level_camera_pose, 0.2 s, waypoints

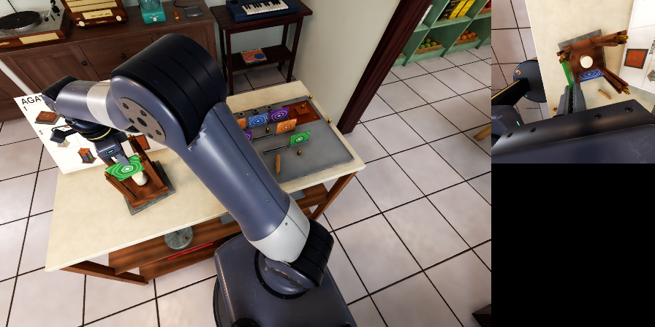R -348 519 349, 1 100 0, -55 0 83, 4. Base. Camera 757, 0 84 55, 100 0 0
R413630337501600500445500583004 B500500500

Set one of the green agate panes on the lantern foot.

R413639337501600500445500583000
